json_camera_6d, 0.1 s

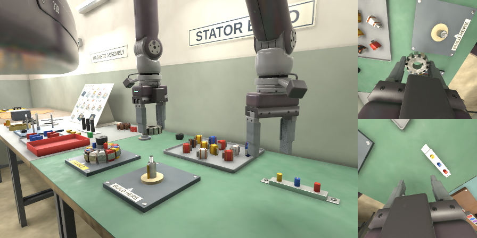R 198 65 459, 3 99 17, 98 -6 20, 68. L -80 24 629, 2 99 17, -70 14 -70, 59. Base. Camera 259, -2 -99 -17
{"right": {"position": [0.198, 0.065, 0.459], "rotation": [-0.208, -0.156, 0.966, 0.978, -0.063, 0.201], "gripper": 0.068}, "left": {"position": [-0.080, 0.024, 0.629], "rotation": [0.717, 0.101, -0.690, -0.697, 0.139, -0.703], "gripper": 0.059}, "base": [0.000, 0.000, 0.000]}

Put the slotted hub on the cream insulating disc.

{"right": {"position": [0.198, 0.065, 0.459], "rotation": [-0.208, -0.157, 0.965, 0.978, -0.063, 0.200], "gripper": 0.068}, "left": {"position": [-0.075, 0.040, 0.564], "rotation": [0.482, 0.139, -0.865, -0.876, 0.094, -0.473], "gripper": 0.048}, "base": [0.000, 0.000, 0.000]}
